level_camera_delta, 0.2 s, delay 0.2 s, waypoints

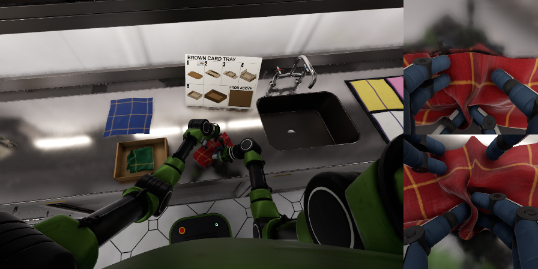R 84 903 392, -29 84 46, 85 0 53, 0, tips 0 -8 143, 12 9 145, -12 8 144. L 48 898 446, 0 100 0, 85 0 53, 45, tips 0 32 145, 12 -31 146, -12 -30 147. Base. Camera 928, 0 88 48, 100 0 0

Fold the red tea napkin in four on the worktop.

R500500500498500499500t500504498i500497499m500498499 L500506499499500500501t500500500i500500500m500500500
